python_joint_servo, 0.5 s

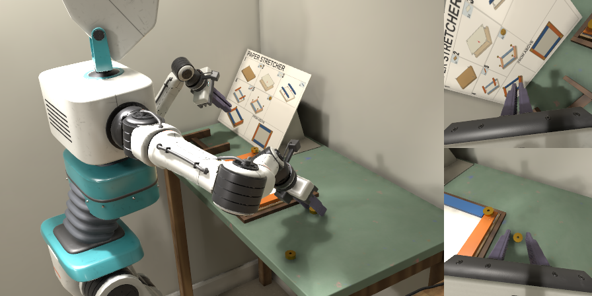R joints 83 87 -107 130 -141 45 59, 463 -346 20, 64 6 -76, 10 -99 0, 42. L joints 33 8 -16 117 -1 -106 -37, 575 214 122, 68 10 -72, -55 -57 -61, 6. Torso joints 339. Base. Camera -365 -1206 771, 49 76 -43, 82 -56 -7
right.servo_j([1.453, 1.521, -1.864, 2.265, -2.465, 0.788, 1.024])
right.gripper.move(0.042)
left.servo_j([0.575, 0.146, -0.285, 2.040, -0.014, -1.853, -0.654])
left.gripper.move(0.006)
torso.move(0.339)
base.move(0.000, 0.000, 0.000)

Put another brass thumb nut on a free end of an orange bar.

right.servo_j([1.461, 1.527, -1.854, 2.272, -2.444, 0.798, 1.008])
right.gripper.move(0.000)
left.gripper.move(0.008)
